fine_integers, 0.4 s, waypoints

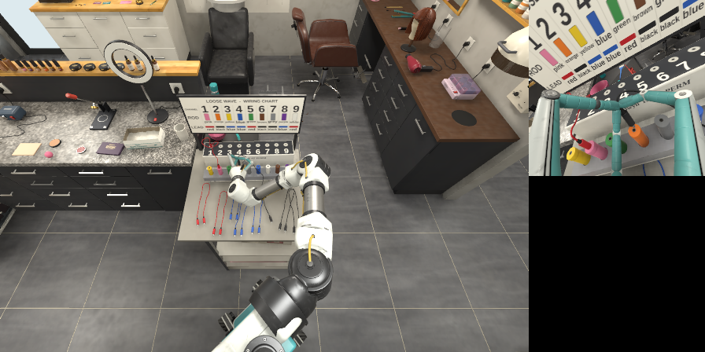R 695 -448 1049, 78 -55 -31, -51 -25 -82, 0, tips 0 0 167, 8 6 167, -7 4 166. Base. Head -42 57. Camera 27 -57 2043, 40 -35 -85, -66 -75 0
69473,-44832,104857,-15843,17444,-16714,0,0,-6,16683,803,555,16676,-736,380,16630,0,0,0,-7245,10032

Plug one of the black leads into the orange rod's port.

69581,-44548,104209,-15847,17444,-16714,0,0,598,16318,73,53,16294,-176,63,16276,-7,-11,-2,-7230,10035
